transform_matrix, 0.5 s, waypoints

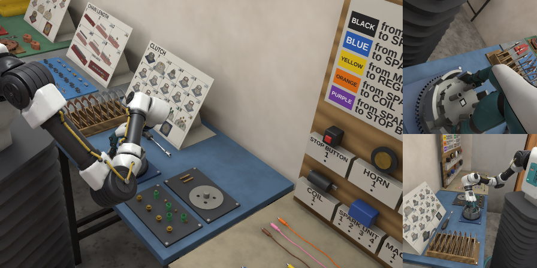R 324 -251 940, 6 2 -100, -10 100 1, 84, tips 16 0 126, 24 99 126, 6 99 126, -10 43 56, -22 42 51. Base. Camera -671 -935 1852, 76 32 -57, 43 -90 7
matrix: -0.994 -0.099 0.055 0.324 -0.098 0.995 0.016 -0.251 -0.057 0.011 -0.998 0.940; gripper: 0.084; thumb: 0.016 0.000 0.126; index: 0.024 0.099 0.126; middle: 0.006 0.099 0.126; ring: -0.010 0.043 0.056; little: -0.022 0.042 0.051
base: 0.000 0.000 0.000

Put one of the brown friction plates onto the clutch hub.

matrix: -0.995 -0.094 0.044 0.324 -0.093 0.996 0.012 -0.253 -0.045 0.008 -0.999 0.995; gripper: 0.093; thumb: 0.015 -0.008 0.124; index: 0.024 0.101 0.125; middle: 0.007 0.102 0.125; ring: -0.010 0.040 0.063; little: -0.022 0.039 0.056
